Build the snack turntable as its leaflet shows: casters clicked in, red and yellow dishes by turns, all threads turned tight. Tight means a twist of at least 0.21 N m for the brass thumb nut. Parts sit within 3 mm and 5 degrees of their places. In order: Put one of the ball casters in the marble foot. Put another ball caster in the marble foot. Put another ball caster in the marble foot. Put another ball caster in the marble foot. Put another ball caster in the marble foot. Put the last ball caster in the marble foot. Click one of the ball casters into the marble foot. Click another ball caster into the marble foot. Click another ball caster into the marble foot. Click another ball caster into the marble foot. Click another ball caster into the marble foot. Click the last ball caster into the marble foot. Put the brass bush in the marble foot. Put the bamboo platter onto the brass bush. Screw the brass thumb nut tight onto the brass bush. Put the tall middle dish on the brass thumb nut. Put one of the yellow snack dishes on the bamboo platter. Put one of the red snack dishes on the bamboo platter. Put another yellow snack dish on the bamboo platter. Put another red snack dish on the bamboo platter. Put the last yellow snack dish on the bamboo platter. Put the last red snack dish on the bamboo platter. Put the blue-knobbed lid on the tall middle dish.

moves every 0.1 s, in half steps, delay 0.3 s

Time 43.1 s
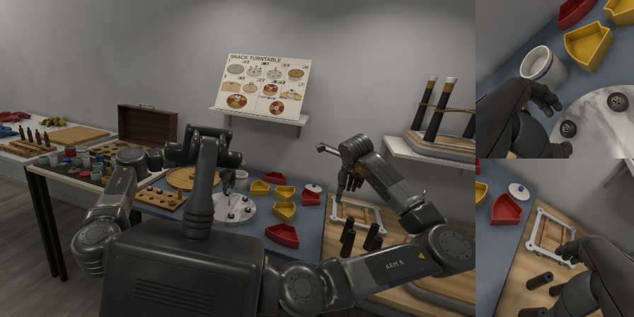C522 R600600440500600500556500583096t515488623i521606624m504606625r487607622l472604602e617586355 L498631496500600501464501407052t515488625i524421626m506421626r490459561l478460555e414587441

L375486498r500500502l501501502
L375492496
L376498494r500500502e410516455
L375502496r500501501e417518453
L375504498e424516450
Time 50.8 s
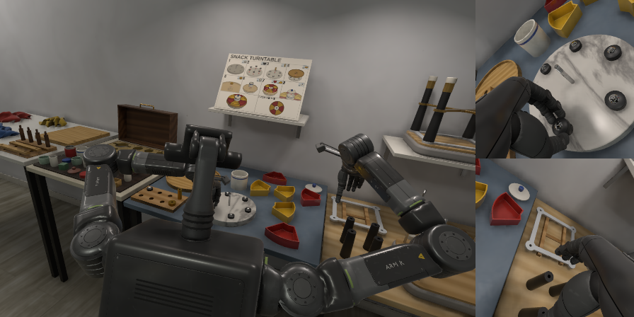C522 R600600440500600500556500583096t515488623i521606624m504606625r487607622l472604602e617587355 L486635463500600501463500407019t516473624i524439626m507439625r490457556l478458551e397586436

hold
hold
hold
L498500500t502487497i498508498m499506498
Lt501495499i499503499m500502499
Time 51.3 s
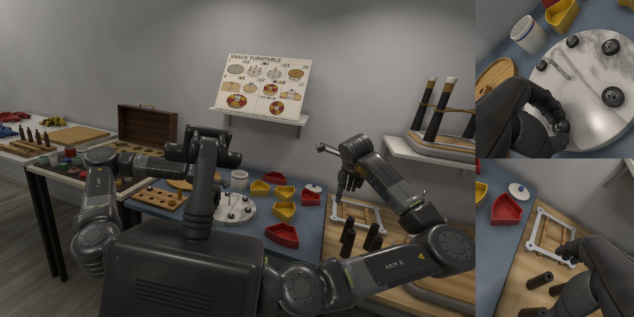C522 R600600440500600500556500583096t515488623i521606624m504606625r487607622l472604602e617587355 L486638463500600501463500407019t516473624i524439626m507439625r490457556l478458551e397587436

Lt500501500i500499500m500499500
L496500499t500501500
Lt500502500i500498500m500498500
L497496497t500502500i500498500m500497500
L499478498t500505500i500493500m500493500r500501501l500501501
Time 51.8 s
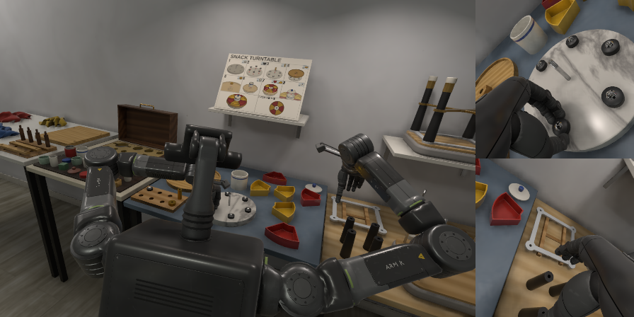C522 R600600440500600500556500583096t515488623i521606624m504606625r487607622l472604602e617587355 L486638463500600501463501407022t516475625i525438626m506438625r490457556l478458551e397587436

L496458499t500509500i499485499m500488500r500501502l501503503
L482450508t500514500i499483499m500484500r500502506l501503504
L460458519t500510500r500501504l501501505
L432470533t500504500r500503504l500500504e443502471
L411476542i500499500r500501505l500500502e429508462
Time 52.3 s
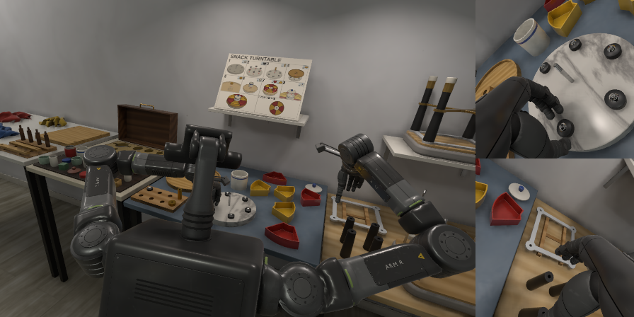C522 R600600440500600500556500583096t515488623i521606624m504606625r487607622l472604602e617587355 L485633463499600501463501407044t515484625i524424625m506425625r490458558l478460553e396585435

L399482549l500500502e424514456
L397486551e431518456
L394490552l500500502
L394490552r500500501
L392494552500498500500
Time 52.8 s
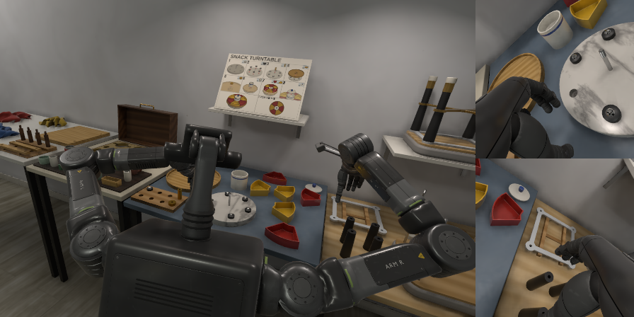C522 R599600440500600500556500583096t515488623i521606624m504606625r487607622l472604602e617587355 L465628473500600501463501407054t515488625i524419625m506419625r490460565l478461558e380587426

L392496552l501500501
L394498552
L395500550500500500500e470514470
L397506551e476510473
L397508551
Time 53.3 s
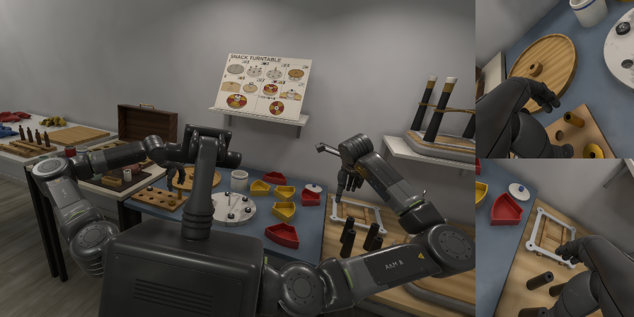C522 R599600440500600500556500583096t515488623i521606624m504606625r487607622l472604602e617587355 L440627486500600500463500407054t515488625i524419625m506419625r490460566l479461560e368593417

L404516548
L414524540
L437528530
L463528518
L484518506
